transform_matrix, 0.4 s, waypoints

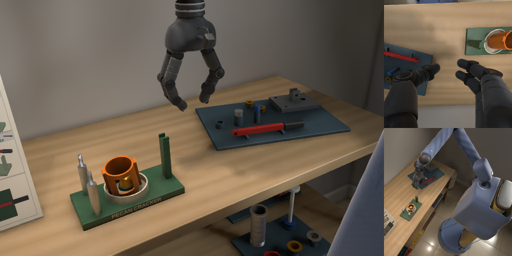R 596 124 170, 1 2 -100, 7 100 2, 37, tips 0 -30 177, 15 30 178, -15 29 178. Camera -75 464 481, 79 -40 -46, -47 -88 -4
matrix: -0.998 0.069 0.007 0.596 0.069 0.997 0.021 0.124 -0.005 0.021 -1.000 0.170; gripper: 0.037; thumb: 0.000 -0.030 0.177; index: 0.015 0.030 0.178; middle: -0.015 0.029 0.178

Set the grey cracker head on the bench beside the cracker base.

matrix: -0.989 0.149 0.002 0.636 0.149 0.989 0.007 -0.030 -0.001 0.007 -1.000 0.148; gripper: 0.036; thumb: 0.000 -0.031 0.177; index: 0.015 0.028 0.178; middle: -0.015 0.028 0.178
